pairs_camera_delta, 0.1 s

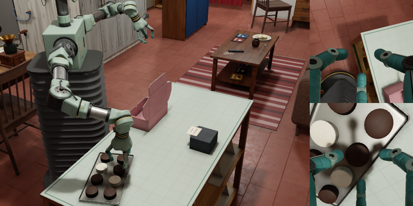R -158 265 1584, -9 82 57, 99 13 -2, 67, tips 0 -41 146, 36 20 147, -37 21 147. L -47 -431 2261, 46 69 57, 88 -25 -41, 50, tips 0 33 147, 29 -17 147, -29 -16 147. Base. Camera 1097, -1 -86 -50

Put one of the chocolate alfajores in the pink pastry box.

R: position x=-2 y=+11 z=+2 rotation rx=+0.9 ry=-2.9 rz=+1.3 grip=+1 thumb thumb_x=+0 thumb_y=+0 thumb_z=+0 index index_x=+0 index_y=+0 index_z=+0 middle middle_x=+0 middle_y=+0 middle_z=+0 | L: position x=+0 y=+0 z=+0 rotation rx=-0.1 ry=+0.0 rz=+0.0 grip=+1 thumb thumb_x=+0 thumb_y=+0 thumb_z=+0 index index_x=+0 index_y=+0 index_z=+0 middle middle_x=+0 middle_y=+0 middle_z=+0 | base forward=+0 left=+0 turn_left=+0.0
